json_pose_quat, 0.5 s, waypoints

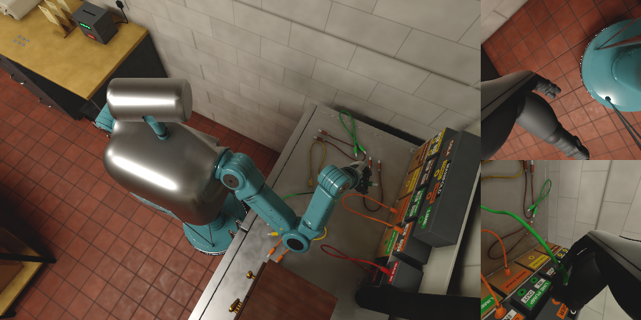R 174 -639 1375, -2 -75 -66, 98 12 -16, 4, tips 18 33 107, 18 58 108, 7 45 63. L 93 230 658, -75 -4 -66, -65 -16 75, 96, tips 15 12 123, 21 -106 124, 4 -106 125. Base. Camera -243 -420 2282, 33 20 -92, 42 -91 -5
{"right": {"position": [0.174, -0.639, 1.375], "rotation": [0.256, 0.579, 0.703, -0.323], "gripper": 0.004, "thumb": [0.018, 0.033, 0.107], "index": [0.018, 0.058, 0.108], "middle": [0.007, 0.045, 0.063]}, "left": {"position": [0.093, 0.230, 0.658], "rotation": [0.282, 0.698, -0.585, -0.302], "gripper": 0.096, "thumb": [0.015, 0.012, 0.123], "index": [0.021, -0.106, 0.124], "middle": [0.004, -0.106, 0.125]}, "base": [0.000, 0.000, 0.000]}

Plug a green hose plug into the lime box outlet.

{"right": {"position": [0.118, -0.708, 1.306], "rotation": [0.146, 0.632, 0.708, -0.281], "gripper": 0.000, "thumb": [0.020, 0.047, 0.100], "index": [0.021, 0.045, 0.100], "middle": [0.007, 0.045, 0.062]}, "left": {"position": [0.094, 0.230, 0.658]}, "base": [0.001, 0.000, 0.000]}
